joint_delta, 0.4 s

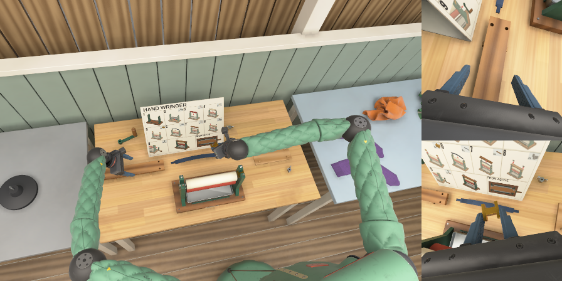R joints 91 22 -99 109 -125 71 75, 760 128 226, 51 18 -84, 35 -94 1, 30. L joints 77 62 -96 70 -52 71 -98, 825 546 66, -4 -59 -80, -100 6 0, 82. Torso joints 686. Base. Camera 222 437 1462, 42 -21 -89, -27 -96 10

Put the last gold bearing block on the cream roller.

R521403519503506611650485 L503502500503499502504500 T495 B500500500
